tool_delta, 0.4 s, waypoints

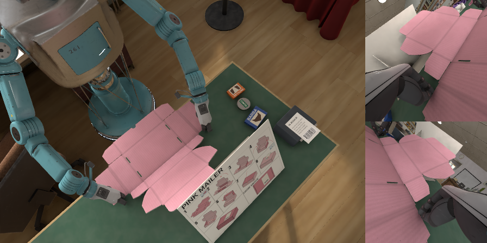R -344 1134 132, 20 98 -8, 91 -22 -36, 0, tips 12 45 121, 24 48 125, 4 52 127. L -1 1135 426, 7 98 -20, -31 21 93, 0, tips 12 -44 121, 22 -49 125, 3 -51 125. Base. Camera 1949, -8 92 37, 100 9 0

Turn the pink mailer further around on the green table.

R508490501501501500500t503505499i498494497m500494497 L510533496499500500500t504480491i497519491m501511495 B500500500
